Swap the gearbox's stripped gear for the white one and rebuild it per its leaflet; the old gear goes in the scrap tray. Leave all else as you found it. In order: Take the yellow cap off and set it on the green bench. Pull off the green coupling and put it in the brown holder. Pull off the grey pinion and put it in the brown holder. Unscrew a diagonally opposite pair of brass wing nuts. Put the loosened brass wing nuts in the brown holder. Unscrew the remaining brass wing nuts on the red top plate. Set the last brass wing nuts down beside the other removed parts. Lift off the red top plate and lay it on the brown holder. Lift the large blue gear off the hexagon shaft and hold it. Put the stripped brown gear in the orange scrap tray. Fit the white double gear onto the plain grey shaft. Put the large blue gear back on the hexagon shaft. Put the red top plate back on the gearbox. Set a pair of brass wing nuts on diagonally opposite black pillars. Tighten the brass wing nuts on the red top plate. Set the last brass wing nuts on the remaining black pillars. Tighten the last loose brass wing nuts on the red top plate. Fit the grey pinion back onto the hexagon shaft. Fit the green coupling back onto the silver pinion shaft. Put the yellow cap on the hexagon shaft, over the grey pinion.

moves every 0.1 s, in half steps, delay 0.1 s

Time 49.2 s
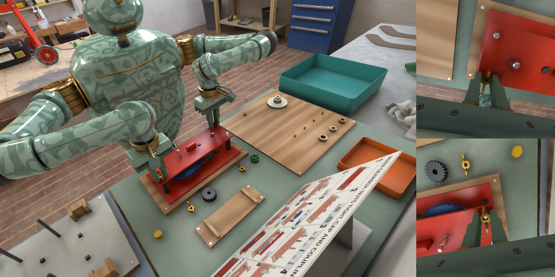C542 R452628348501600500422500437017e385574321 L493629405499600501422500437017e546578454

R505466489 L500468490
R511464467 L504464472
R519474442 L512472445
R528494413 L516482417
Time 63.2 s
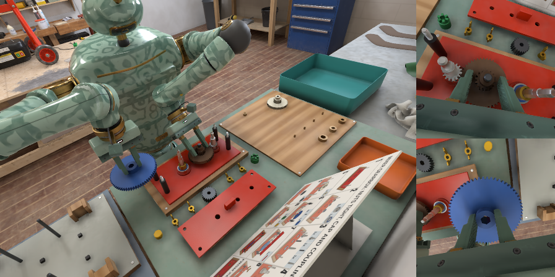C542 R436614347501600500422501437030e368566323 L480638382544577454428500431031e516557416

hold
L501490502
L501478502
L498466501
L498462501
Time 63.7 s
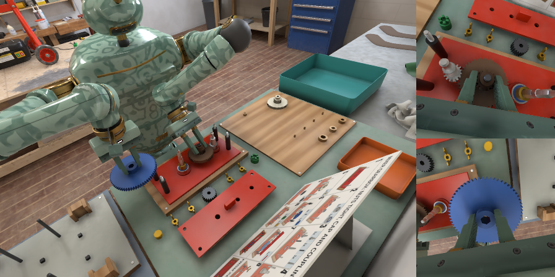C542 R436614347501600500422501437030e368566323 L480637382544577454428500430030e517556417

L498456501
L501450502
L507446503
L520446503
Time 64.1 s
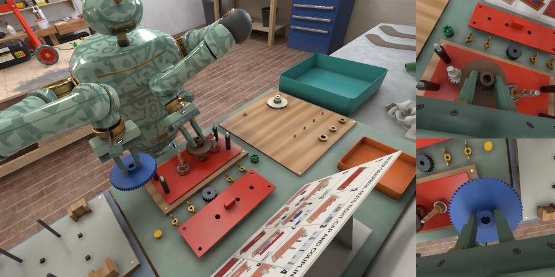C542 R436614347501600500422501437030e368566323 L480628382544577454428500431030e518550421

L547456503
L584472506500498500500
L610486509
L616496510499496498500
